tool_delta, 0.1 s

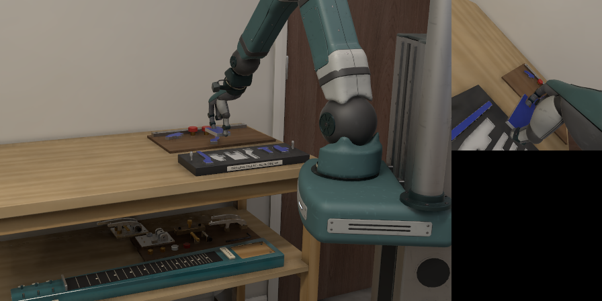R -16 365 1585, 0 100 2, -49 -1 87, 35, tips 15 13 124, 15 80 125, 6 45 62. Base. Camera 454, 0 26 97, 100 -1 0

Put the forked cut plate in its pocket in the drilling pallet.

R487451507500501504484t501517498i501484498m500500500 B500500500
